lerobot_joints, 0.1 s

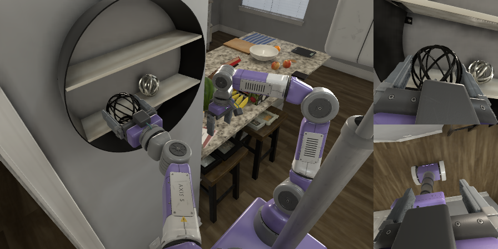R joints 2 7 21 94 -21 87 22, 384 -174 1376, 0 0 -100, 0 -100 0, 94. L joints -57 -19 -24 121 -128 39 102, 467 174 1612, 99 0 14, 0 -100 0, 89. Torso joints 405. Camera -29 392 2006, 54 -51 -67, -69 -72 -1
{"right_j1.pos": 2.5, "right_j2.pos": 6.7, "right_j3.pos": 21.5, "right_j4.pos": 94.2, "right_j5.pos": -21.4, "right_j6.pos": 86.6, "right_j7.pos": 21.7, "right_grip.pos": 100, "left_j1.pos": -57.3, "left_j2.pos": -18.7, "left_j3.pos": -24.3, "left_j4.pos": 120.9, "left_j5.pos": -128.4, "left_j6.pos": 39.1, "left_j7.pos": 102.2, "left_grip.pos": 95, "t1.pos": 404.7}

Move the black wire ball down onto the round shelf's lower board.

{"right_j1.pos": 2.4, "right_j2.pos": 6.6, "right_j3.pos": 21.5, "right_j4.pos": 94.3, "right_j5.pos": -21.4, "right_j6.pos": 86.6, "right_j7.pos": 21.7, "right_grip.pos": 100, "left_j1.pos": -57.9, "left_j2.pos": -12.1, "left_j3.pos": -30.8, "left_j4.pos": 115.5, "left_j5.pos": -135.3, "left_j6.pos": 34.7, "left_j7.pos": 110.4, "left_grip.pos": 90, "t1.pos": 404.7}
